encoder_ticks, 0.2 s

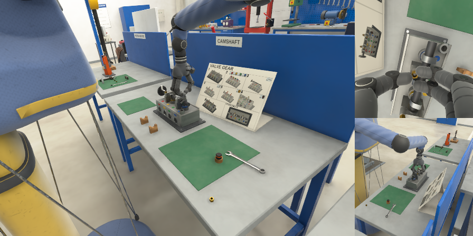R joints 83 21 -102 106 -78 -11 -6, 652 8 153, 0 0 -100, -100 -1 0, 3, tips 0 -14 158, 15 12 160, -15 9 159. Torso joints 881. Camera -11 -726 539, 56 68 -47, 74 -67 -10
2987,2287,891,3253,1157,1922,1982,3,0,-14,158,15,12,160,-15,9,159,881

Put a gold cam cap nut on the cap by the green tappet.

2974,2289,909,3246,1142,1917,2248,0,0,-11,157,15,7,157,-15,10,159,881
